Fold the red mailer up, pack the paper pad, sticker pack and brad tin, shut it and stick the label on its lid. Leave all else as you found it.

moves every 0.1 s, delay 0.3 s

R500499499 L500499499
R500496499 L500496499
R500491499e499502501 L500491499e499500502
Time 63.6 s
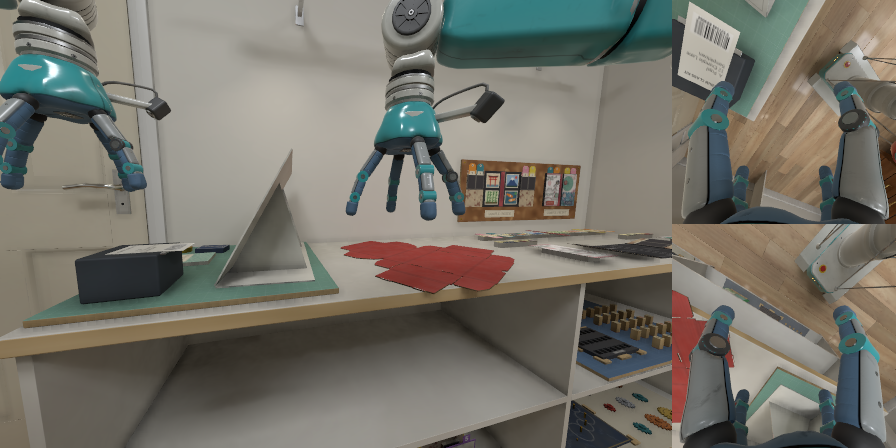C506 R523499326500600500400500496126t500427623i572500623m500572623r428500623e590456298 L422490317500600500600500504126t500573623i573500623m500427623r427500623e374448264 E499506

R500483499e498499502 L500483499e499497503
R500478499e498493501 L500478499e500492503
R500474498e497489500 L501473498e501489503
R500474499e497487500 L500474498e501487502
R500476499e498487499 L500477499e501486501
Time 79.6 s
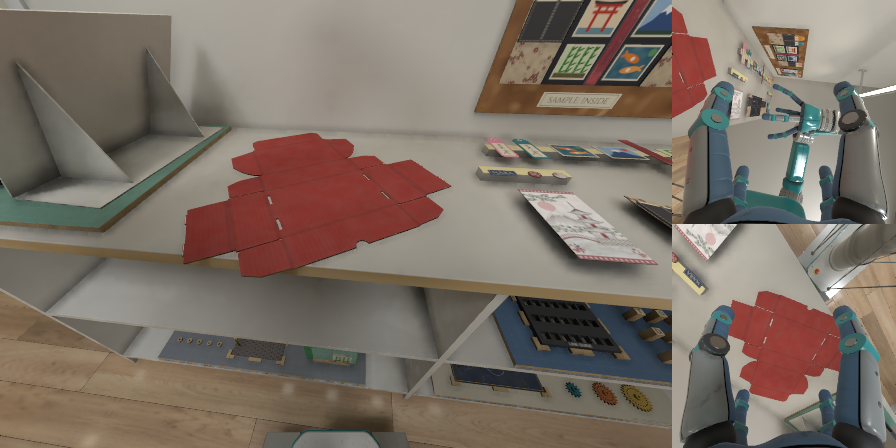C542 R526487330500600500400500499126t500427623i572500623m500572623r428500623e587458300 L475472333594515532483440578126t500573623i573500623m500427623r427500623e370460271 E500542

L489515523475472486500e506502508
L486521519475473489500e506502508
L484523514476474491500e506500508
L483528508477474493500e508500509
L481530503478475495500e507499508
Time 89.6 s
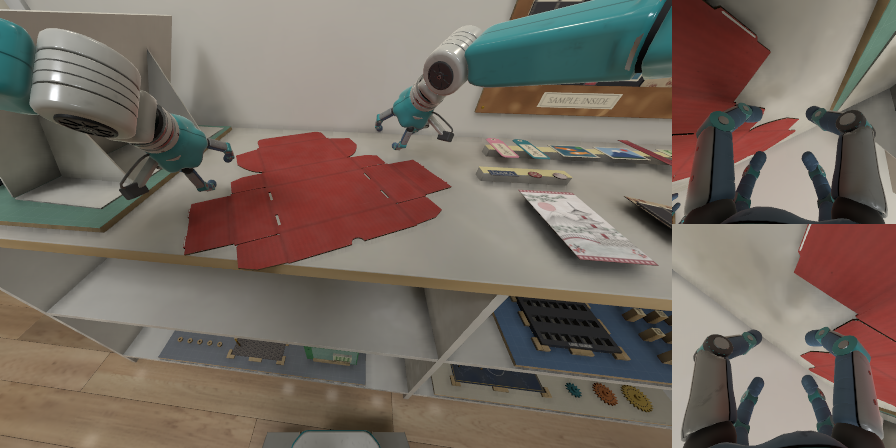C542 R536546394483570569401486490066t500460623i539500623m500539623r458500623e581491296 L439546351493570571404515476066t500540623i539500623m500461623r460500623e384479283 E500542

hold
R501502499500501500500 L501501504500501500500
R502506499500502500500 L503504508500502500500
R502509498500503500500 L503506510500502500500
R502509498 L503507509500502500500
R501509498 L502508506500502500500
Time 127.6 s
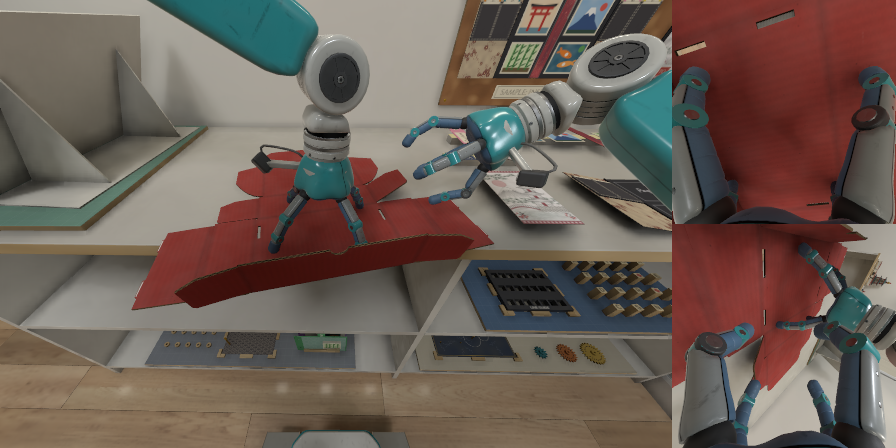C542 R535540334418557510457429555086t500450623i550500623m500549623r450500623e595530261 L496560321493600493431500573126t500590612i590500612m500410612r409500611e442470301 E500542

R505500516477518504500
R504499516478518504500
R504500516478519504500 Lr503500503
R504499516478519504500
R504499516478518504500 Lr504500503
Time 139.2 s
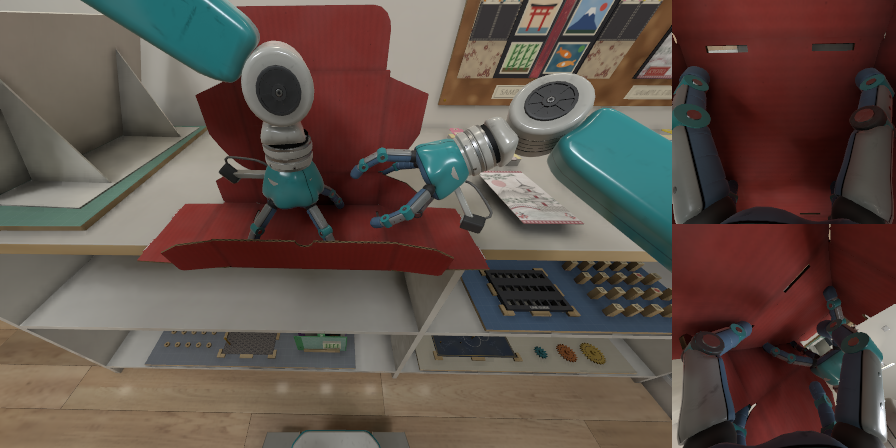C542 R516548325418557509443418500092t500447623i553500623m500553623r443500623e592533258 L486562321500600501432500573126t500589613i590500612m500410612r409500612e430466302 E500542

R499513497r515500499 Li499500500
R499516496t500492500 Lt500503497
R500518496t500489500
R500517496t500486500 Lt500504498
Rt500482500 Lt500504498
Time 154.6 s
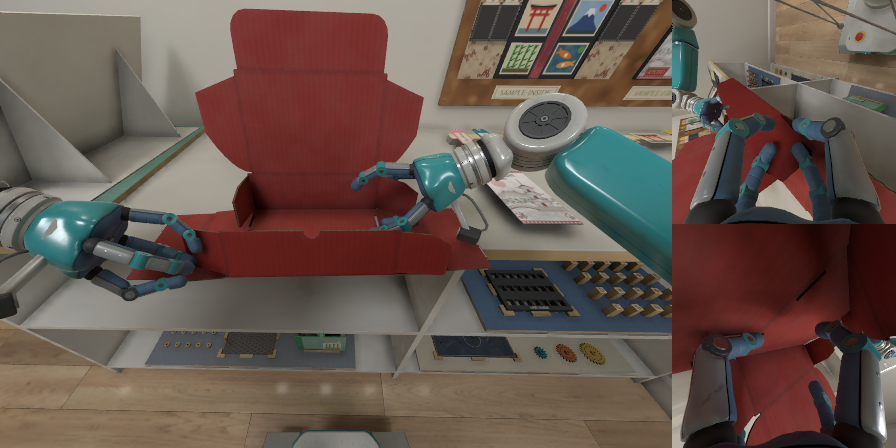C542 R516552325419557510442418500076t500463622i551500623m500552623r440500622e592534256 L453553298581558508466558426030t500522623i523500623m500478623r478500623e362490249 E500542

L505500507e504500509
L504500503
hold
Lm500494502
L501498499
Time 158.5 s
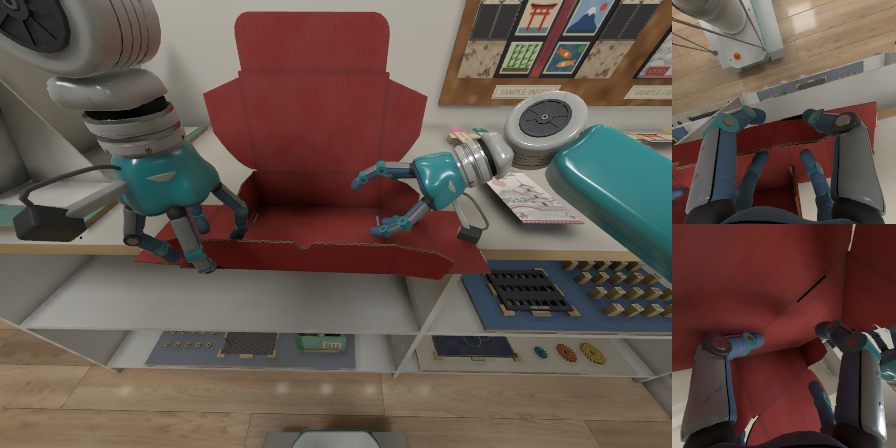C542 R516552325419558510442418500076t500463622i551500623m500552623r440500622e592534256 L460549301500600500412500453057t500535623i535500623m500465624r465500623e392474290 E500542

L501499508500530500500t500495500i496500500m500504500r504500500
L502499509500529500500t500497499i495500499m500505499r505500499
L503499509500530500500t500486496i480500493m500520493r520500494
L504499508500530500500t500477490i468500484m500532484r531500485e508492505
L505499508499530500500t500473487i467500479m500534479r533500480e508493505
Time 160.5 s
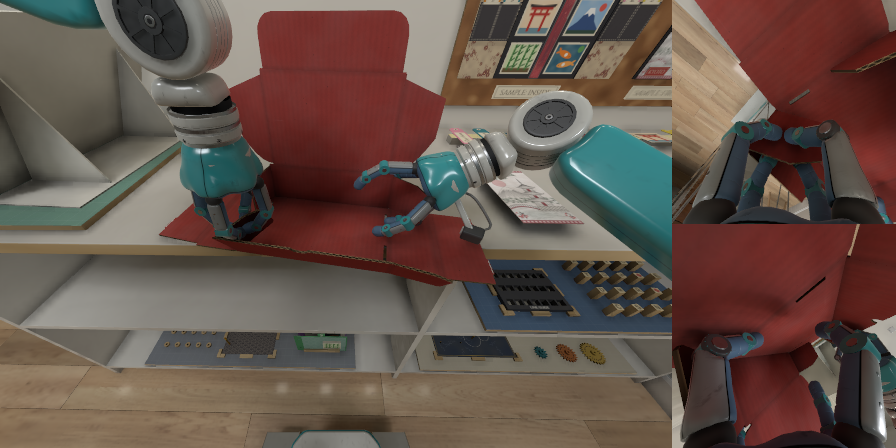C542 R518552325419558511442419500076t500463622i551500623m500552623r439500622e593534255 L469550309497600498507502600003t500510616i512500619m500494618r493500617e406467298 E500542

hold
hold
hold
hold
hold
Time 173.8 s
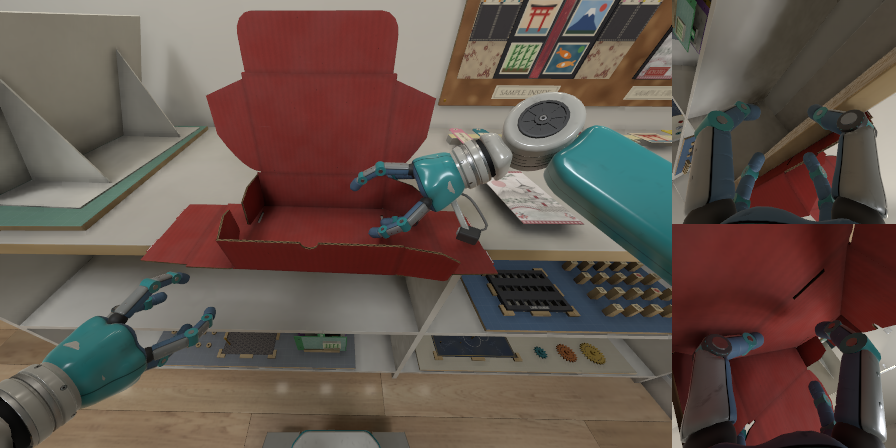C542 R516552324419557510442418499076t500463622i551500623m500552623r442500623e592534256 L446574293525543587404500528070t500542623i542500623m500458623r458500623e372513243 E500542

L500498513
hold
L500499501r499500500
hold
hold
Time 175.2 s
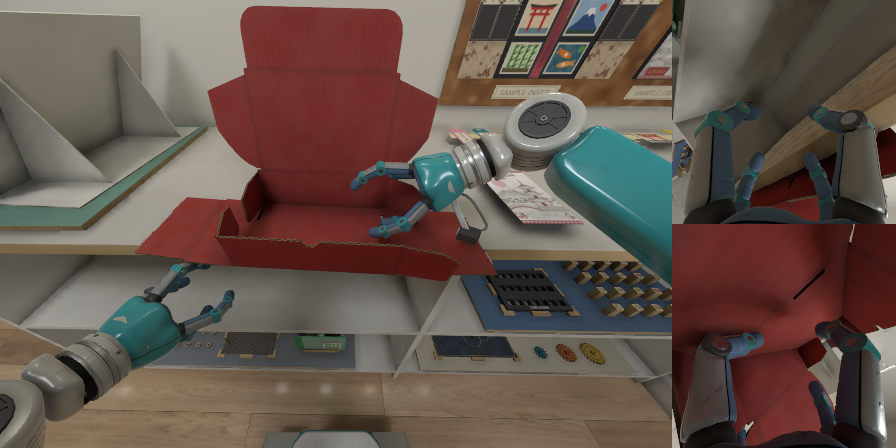C542 R516552324419557510443418499076t500463622i551500623m500552623r442500623e592534256 L448576302526541587404499529071t500542623i542500623m500458623r458500623e375514247 E500542

L496477502500510500500t500506500i507500500m500493500r488500499e486472507
L495476502500512501500r488500499e485469506
L495477503501514503500e485468503
L495478503503515505500t500504500i504500500m500496500r491500499e487469502
L496477503503514507500t500506500i506500500m500494500r489500498
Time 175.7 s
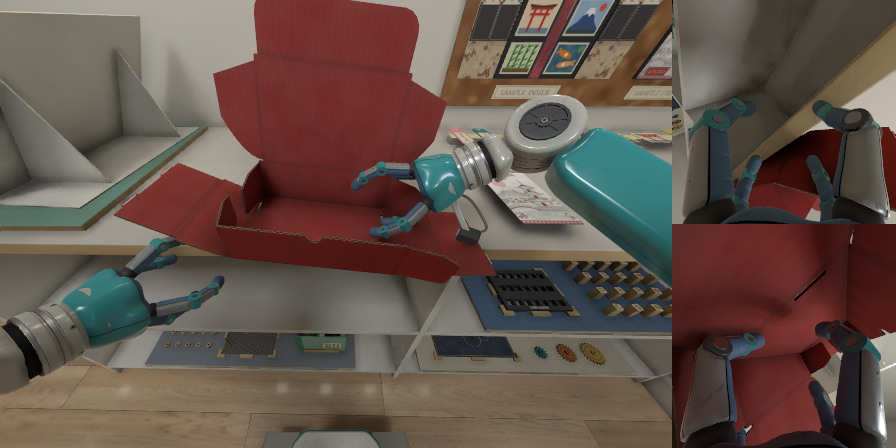C542 R516552324418557510443418500074t500464621i551500623m500552623r442500622e592534255 L446564303539541583410499543085t500549623i549500623m500451623r450500623e368503249 E500542

L499477503503514508500r489500498
L502478503504513509500i504500500
L506478502505512511500t500503500i503500500m500497500r493500499
L510480503505510512500t500506500i506500500m500494500r491500499
L513482505504509512500t500503500i503500500m500497500r495500499
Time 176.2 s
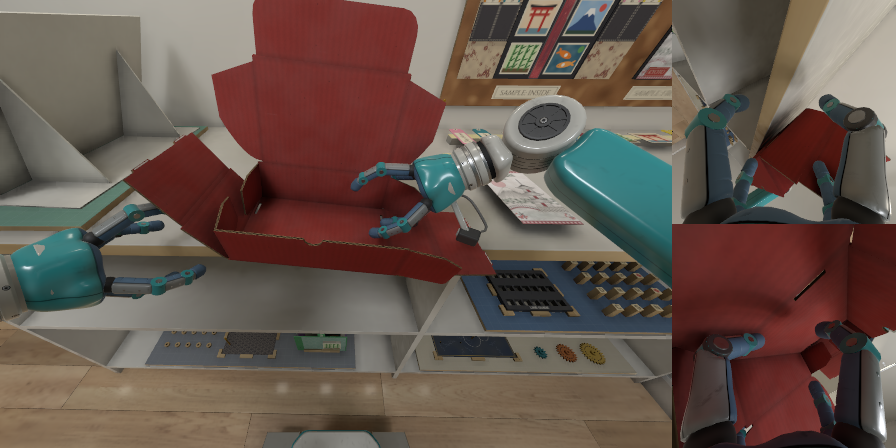C542 R516552324418557510443418500075t500464621i551500623m500552623r442500622e592534255 L445553305554542572425486565099t500556623i556500623m500444624r439500622e361487251 E500542

L516486507503507511500
L518490508503505509500t500499500r499500500
L518495509500504505500r501500500
L519498510497503501500t500495500i497500500m500503500r505500501
L519501510493503500500t500496500i496500500r507500501
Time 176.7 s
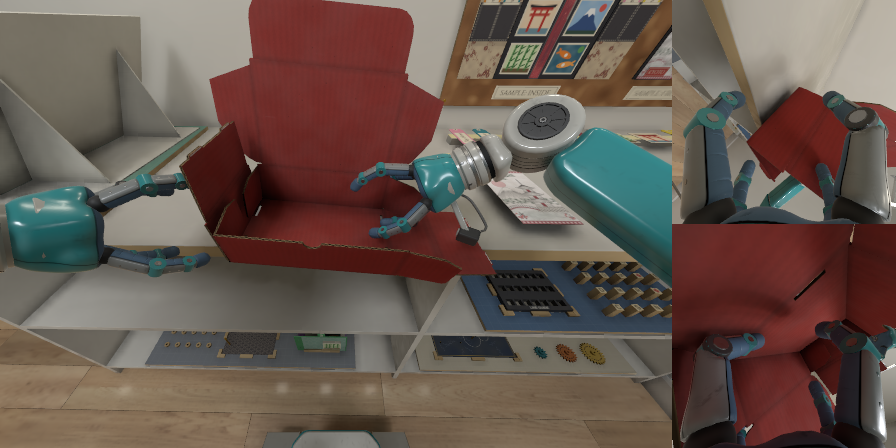C542 R516552324418557510443418500075t500464621i551500623m500552623r442500623e592534255 L452544307557549567441467574107t500560623i560500623m500440624r434500622e363477259 E500542

L521503509490505500500i496500500m500497500r508500501
L520505508487507500500t500499500i496500500r507500501
L517506506486507500500t500499500i497500500r505500500
L511504503491505500500t500498500
Lt500500501i496500500m500504500r504500500
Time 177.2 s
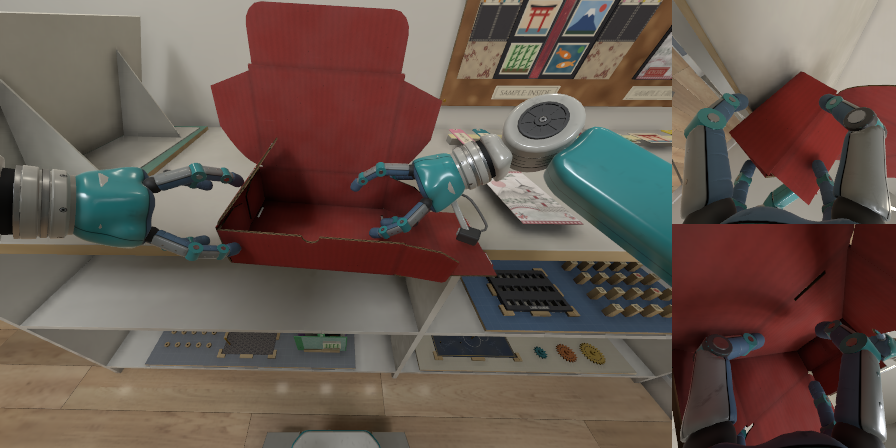C542 R516552324419557510442418500075t500464622i551500623m500552623r442500623e592534256 L462544311561556556448474582103t500556623i556500623m500440623r443500623e369474270 E500542

L501500500499500501500t500496500i491500500m500510501r509500500
Lt500495500i490500500m500511501r510500501
Lt500495500i492500500m500511501r511500501
Lt500495500i494500500m500510500r511500500
Lt500496500i495500500m500509500r510500500
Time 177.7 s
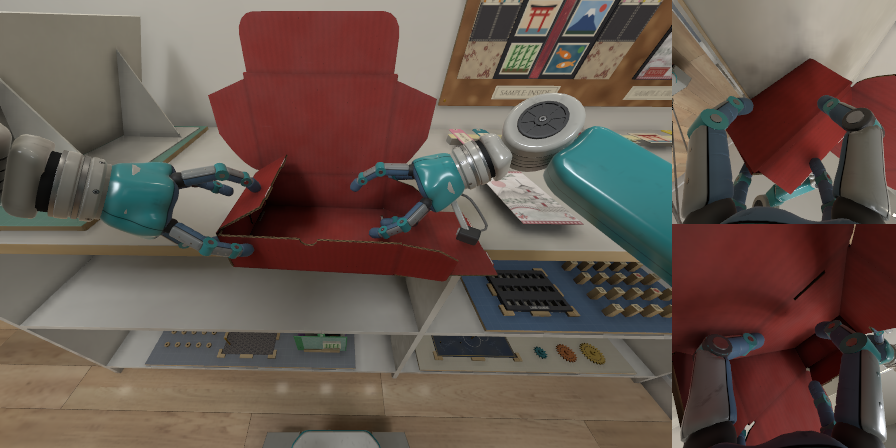C542 R516552324419558510442418500075t500463622i551500623m500552623r442500623e592534256 L465546312564562546454483587098t500553624i549500623m500442624r447500623e374470276 E500542

Lt500504500i510500500m500500499r494500500
Lr492500500
Lr490500499
hold
Lm500501500
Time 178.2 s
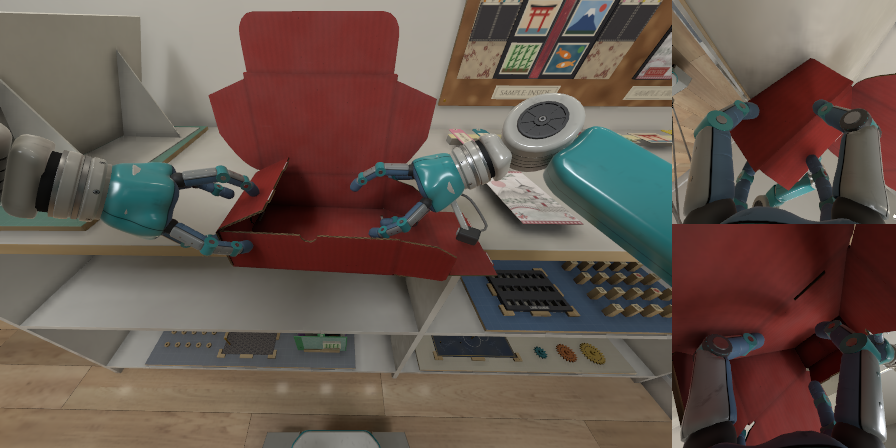C542 R516552324419557510442418500075t500463622i551500623m500552623r442500623e592534256 L465546312564562546453483587091t500550624i547500624m500446623r451500623e374470276 E500542

Lm500502500
hold
L502501500497500500500t500499500r502500501
L506504499491501499500t500493499i490500500m500511500r512500501
L508505499486502500500t500493500i489500500r513500501
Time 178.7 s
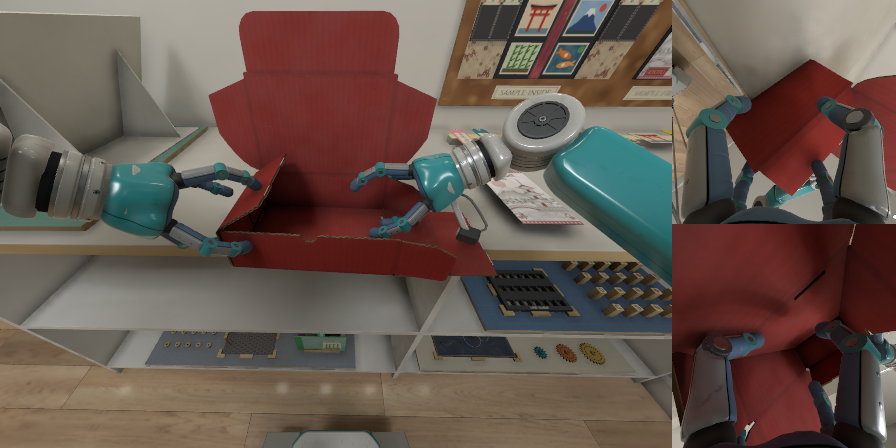C542 R516552324419557510442418500075t500463622i551500623m500552623r442500623e592534256 L465546312564562546453483587094t500553624i553500623m500445623r443500622e374470276 E500542

L507504499486501504500t500494500
L506502500488500509500t500496500i495500500m500507500r511500500
L504501500490498513500r508500500
L503501500492498515500t500496500r506500500e547459527
L503501500492498516500m500503501r504500500
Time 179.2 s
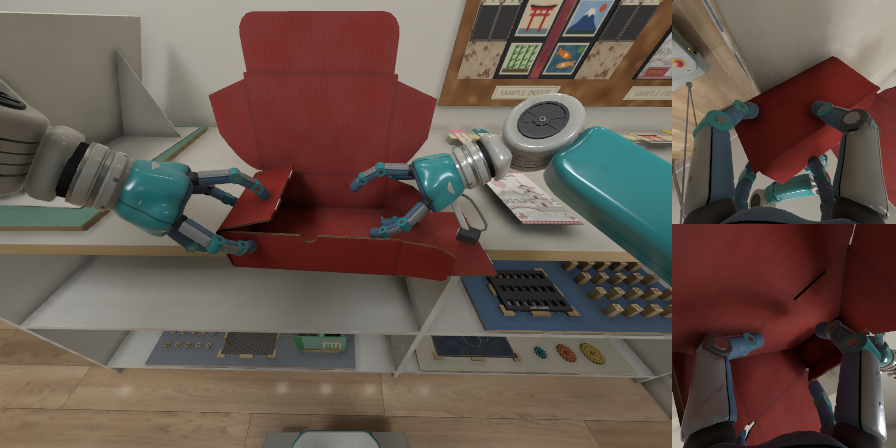C542 R516552324419558510442418500075t500463622i551500623m500552623r442500623e592534256 L468548311563571533455499589080t500547623i544500623m500453623r450500623e380465282 E500542

L503500500491498517500
L503500500491497517500
L503501500491497516500m501503500r501501501
L503501500491496516500m501504500r501501501
L502500501492496515500m501503500r502501501e577474495
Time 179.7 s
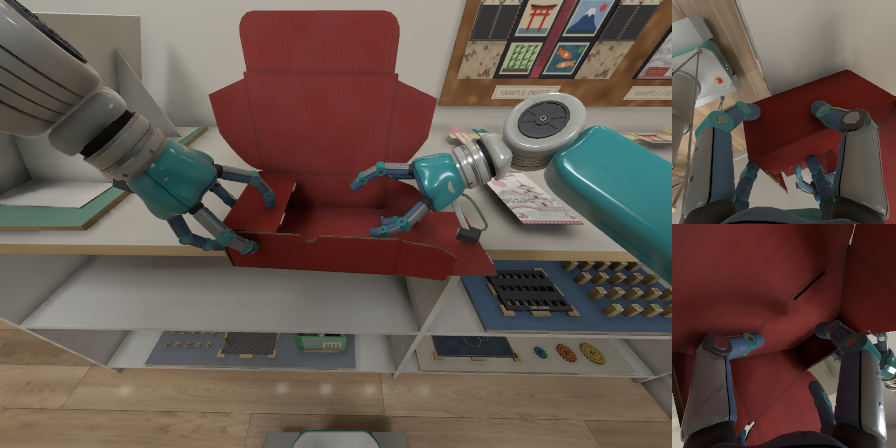C542 R516552324419558510442418500075t500463622i551500623m500552623r442500623e592534256 L469548310540589522452501588079t500547623i542500623m500455623r454500623e404443294 E500542

L501500501495497512500m502503500r503501500e554486494
L500501501496498508500m502503500r502501500e532496496
L500501501497498506500m502503500r502501500e521499497
L501501501497498506500t500492499i492500499m500510499r511500499e516501498
L502502500495497507500t500495499i496500499m500507499r507500499e510503500
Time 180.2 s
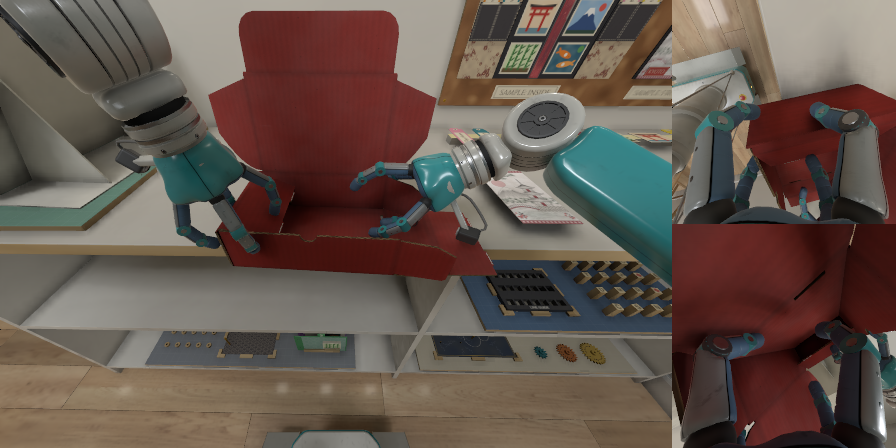C542 R516552324419557510442418500075t500463622i551500623m500552623r442500623e591534256 L469549310517598511447500585076t500545623i542500623m500456623r454500623e437428295 E500542

L502503499493496510500t500498500i499500500m500505500r505500500
L503503498492495511500i503500500m500503500r502500500e485517509
L502503499495496507500t500500501m500502500r501500500
Lt500499500i503500500m500501500r499500500
Lt500500499
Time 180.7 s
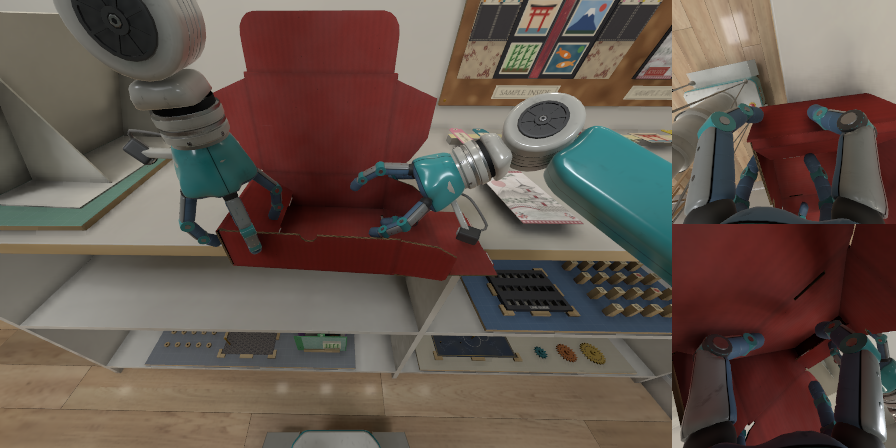C542 R516552324419557510442418500075t500463622i551500623m500552623r442500623e592534256 L470549310504600503443500582072t500542623i538500623m500457623r457500623e443428294 E500542

Li502500500m500501500
Lt500499500i501500500m500501500
L499501499499497501500t500500501i499500500m500501500
L498501498499495501500t500499500i498500500m500502500r502500500e496504502
L498502498t500488498i484500497m500517497r517500498
L497503498t500478494i470500491m500530491r531500492e494505503
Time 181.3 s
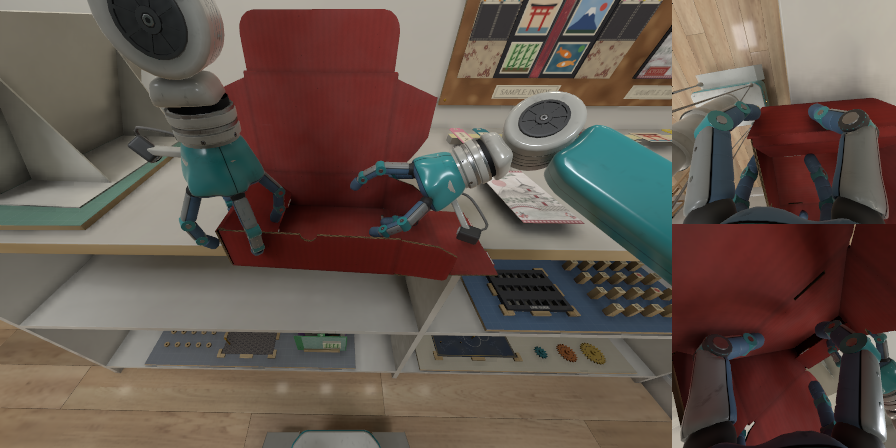C542 R516552324419557510442418500075t500463622i551500623m500552623r442500623e592534256 L470550309500600500441500581073t500543623i542500623m500457623r456500623e440431296 E500542

L497503497t500471490i462500483m500541483r541500484e493505503
L498502498t500478491i470500486m500535485r529500488e494504502
L502501500t500491497i484500494m500520493r504500500e494505502
L504502501t500501501i496500499m500507498r493500504e496505502
L504503501t500503502i502500501m500499501r494500503e497506502
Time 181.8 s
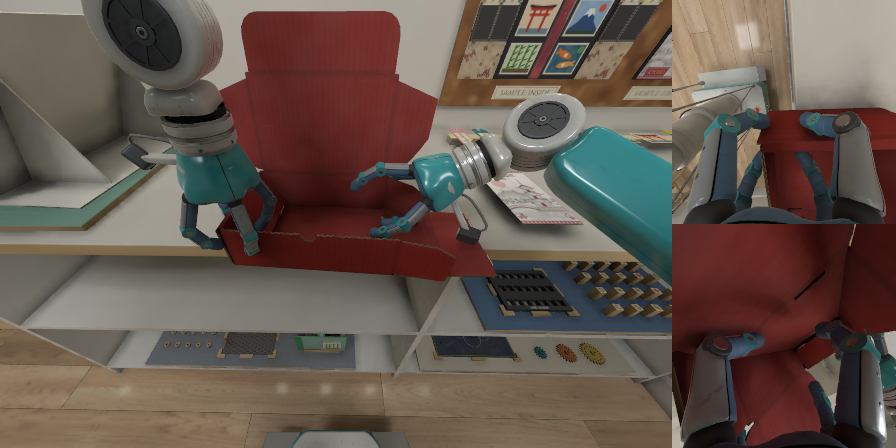C542 R516552325419558510442418500075t500463622i551500623m500552623r442500623e592534256 L468551308499600499437500578045t500528620i526500620m500470620r479500618e438433297 E500542

L504505501501499499500t500504501i504500501m500496501r497500500e496509503
L503508501t500504500i504500501m500495501r499500499
L502508501t500501500i501500500m500498500r501500499
L501507500m500499500r501500500e496510503
L500506499t500499500r501500500e493510503
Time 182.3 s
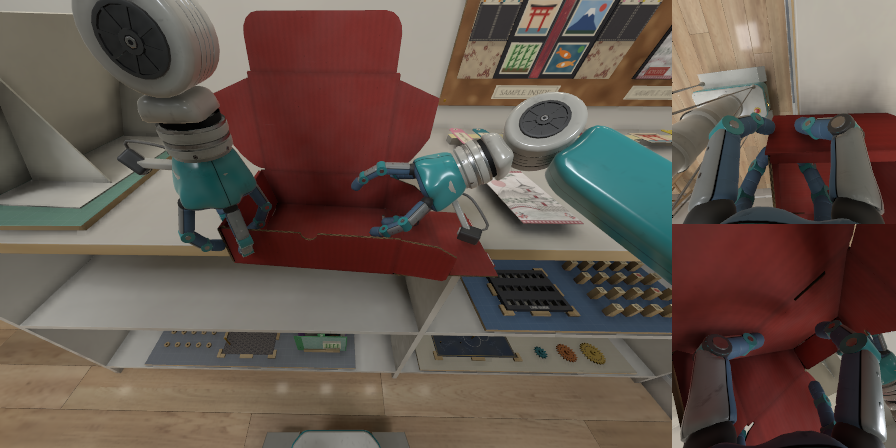C542 R516552325419558510442418500075t500463622i551500623m500552623r442500623e592534256 L467553307499600500437500578038t500525620i523500619m500474620r481500617e434436298 E500542

L500505500e493510503
L500504500500500499500t500500502i497500502m500504501r498500504e492508502
L499502499500500497500t500489498i483500496m500519495r512500498e488508502
L498500497499500496500t500480491i471500485m500531485r525500487e483506501
L497499497499500494500t500479490i471500483m500530484r528500482e479505500
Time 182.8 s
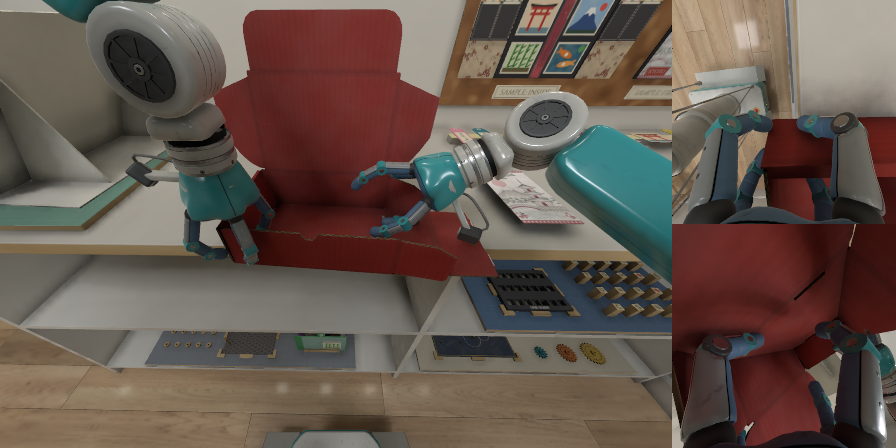C542 R516552325419558510442418500075t500463622i551500623m500552623r442500623e592534255 L467556307499600500437499578043t500528620i526500619m500471620r481500617e432440299 E500542

L498498498500500492500t500480490i473500483m500526485r524500484
L498496499500500491500t500482492i479500488m500519489r517500490e472504497
L497496497499501491500r518500489e468506496
L496496496499501490500r519500487e469508495
L497496497500500491500r521500484e475507495
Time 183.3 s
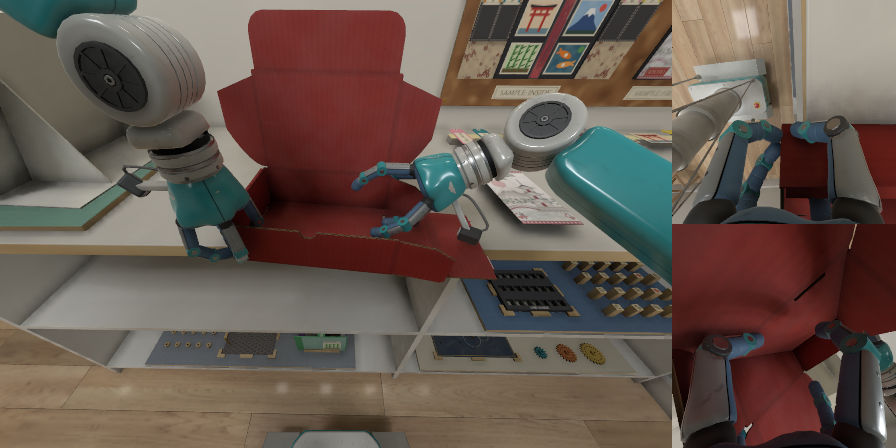C542 R516552325419557510442418500075t500463622i551500623m500552623r441500622e592534255 L466557306508600499437505577016t500518618i511500616m500489616r492500615e423443299 E500542

L498497498i483500487r523500483e481505496
L499497499r524500481e489506498
L499497500i484500487e491505498
L499497500t500487492m499514490e492504498
hold
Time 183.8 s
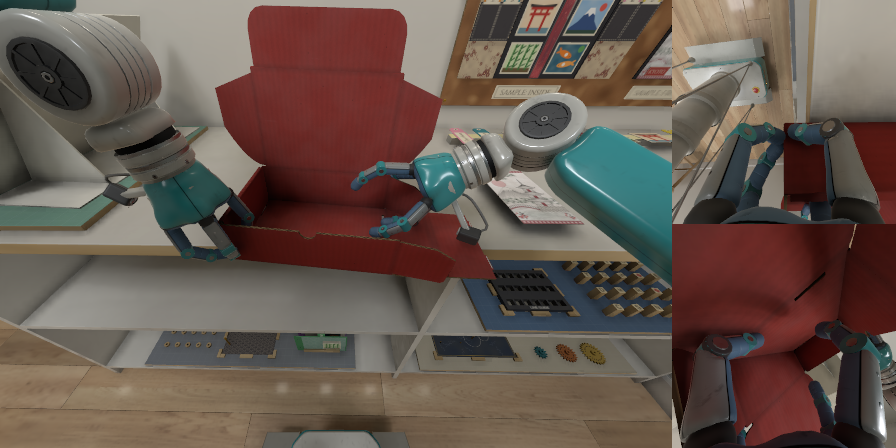C542 R516552324419557510443418500075t500463622i551500623m500552623r441500622e592534255 L465555305522598499438515577009t500515618i507500616m500492616r490500618e409446297 E500542

hold
Lm499514490r525500480
Lm499514490
Lm498514490
Lm498514490r525500479
R501507498 Lm498514490
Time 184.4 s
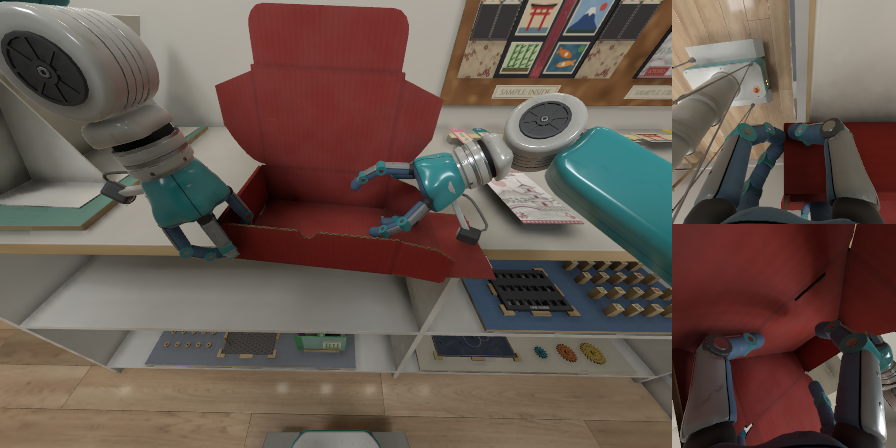C542 R516552324418557510443418500075t500463622i551500623m500552623r441500622e592534255 L465555305522598499438515577009t500515618i507500616m500492616r490500618e407448296 E500542

R501503500 L499500500m498514490
R501498503 L499502500m498514490
R502494506 Lm497514490
R508490505 L500499499i484500488m497514491
R524486500 Lm497514491r524500480
R538484495 Lm497514490r524500479
R543487492t500499500i501500500 Lt499488493m497513491r526500478
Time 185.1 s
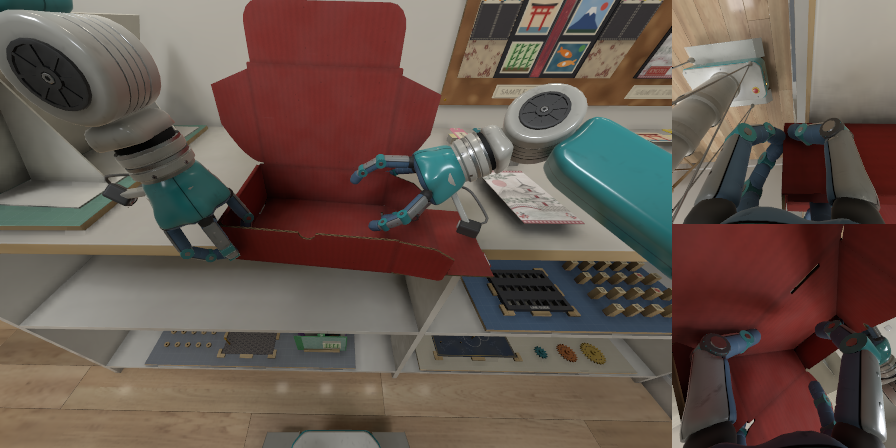C542 R516549326418557509443418501082t500457623i551500623m500552623r444500623e591533257 L465556305522598499438514577009t500515618i507500616m500492616r490500618e407448296 E500542

R541491488t500508500i490500499m500490499r511500499 Lt499488493i485500488m496513490r526500477
R533492478t500504500i499500500m500500499r501500500 Lt499488493m496513491
R519491471500499500500t500505500i495500500m500495500r505500500 Lt499488493m496513491r525500478
R497490470501498500500i497500500m500496500r504500500 Lt499488493m496513491
R477490477504497499500t500508500i495500500 Lt499488493m496513491
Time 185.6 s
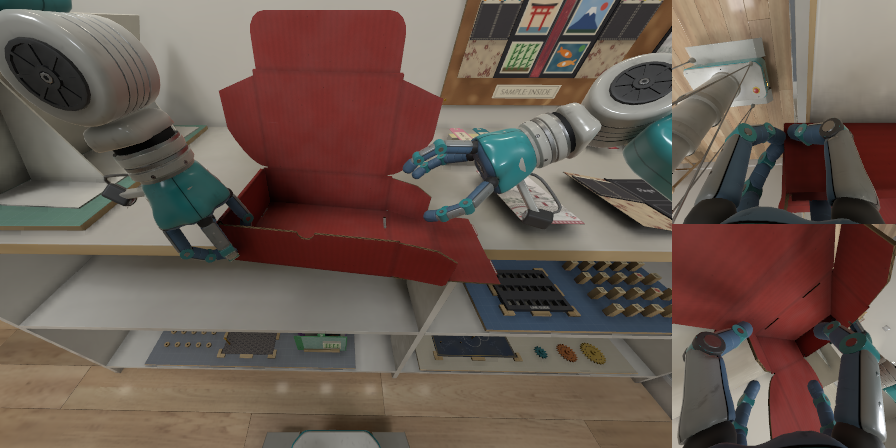C542 R536543322419558510442418501084t500450623i547500623m500548623r452500623e603531253 L465556304522598499438515577009t500515618i507500616m500492616r490500618e407448296 E500542

R463491492507495497500t500509500i495500500m500495500r505500500e483505508 Lt499488493i485500489m496513491r526500477
R457494506510492496500t500512500i490500500m500490500r510500500 Lt499488493i486500489m496513491
R455495512512491495500t500504499i491500499m500491499r509500499 Lt499488493m495513491
R455497513512491495500t500501500i499500500m500499500r501500500 Lt499488493m495513491
R456498512512490495500t500505500i495500500m500495500r505500500 Lt499488493m495513491
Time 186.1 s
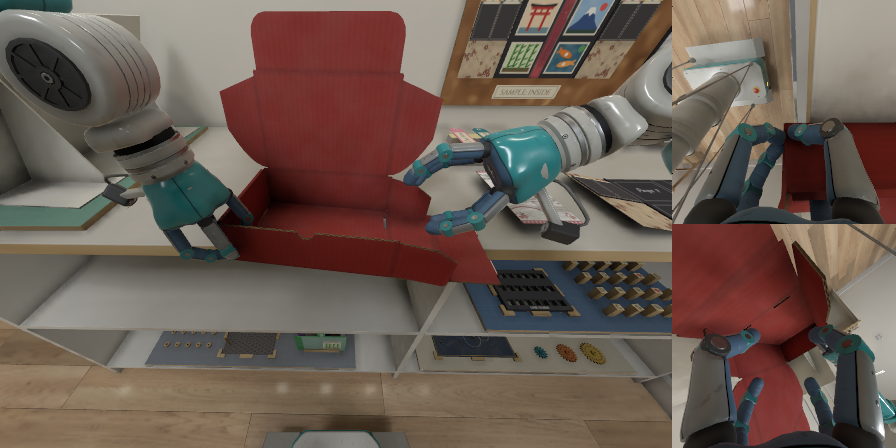C542 R528539313420559509440420491070t500459623i542500623m500543623r457500623e605533247 L465556304522598499438515577009t500515618i507500616m500492616r490500618e407448296 E500542

R457500512512490495500t500511501i490500501m500490501r510500501 Lt499488493m495512491r526500476
R457504513512490495500t500512500i488500500m500488500r512500500 Lt499488493i486500490m495512492
R458508514511490495500t500512500i488500500m500488500r512500500e468493521 Lt499488493m495512492
R459512514511490495500t500506500i494500500m500489500r511500500e467493519 Lt499488493i487500490m495512492
R459515513511490496500t500505500i495500500m500495500r506500500 Lt499488493m495512492
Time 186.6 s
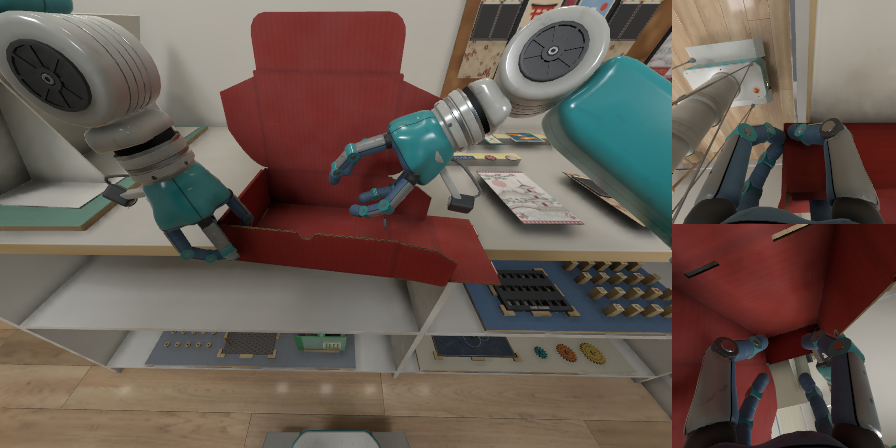C542 R504539319424564509438431463048t500470623i531500623m500532623r468500623e591530262 L465556304522598499438515577009t500515618i507500616m500492616r490500618e407448296 E500542

R461517513511491496500t500505500i494500500m500495500r505500500 Lt499488493m495512492r526500475
R467516512510492496500m500496500r505500500 Lt499488493m494512492
R481509507t500504498i494500497m500493497r507500497 Lt499488493m494512492
R495502502502499499500t500510495i485500493m500484493r516500493 Lt499488493i487500491m494512492
Rt500500501i499500500m500499500r501500500 Lt499488494i488500491m494512493
